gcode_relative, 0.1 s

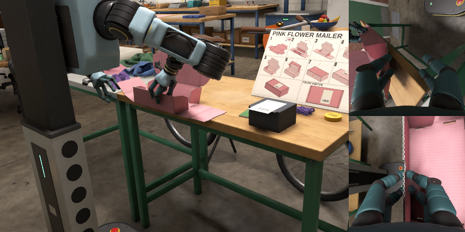R 341 -34 869, -15 50 -85, 98 -5 -20, 0, tips 18 -8 130, 19 5 130, -19 8 130, -19 -5 130. L 345 280 840, 17 -77 -62, -7 62 -78, 61, tips 19 39 132, 19 -38 132, -19 -37 133, -19 36 132. Base. Camera -555 -1031 1282, 66 67 -35, 69 -72 -7

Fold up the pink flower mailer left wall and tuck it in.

T2 G91 G1 X4.4 Y-12.8 Z13.7 A0.6 B-2.4 C-3.2 S64.5
T2 M100 (thumb) 0.0 4.3 0.3
T2 M100 (index) 0.0 -4.2 0.3
T2 M100 (middle) 0.0 -4.9 0.3
T2 M100 (ring) 0.0 6.1 0.3
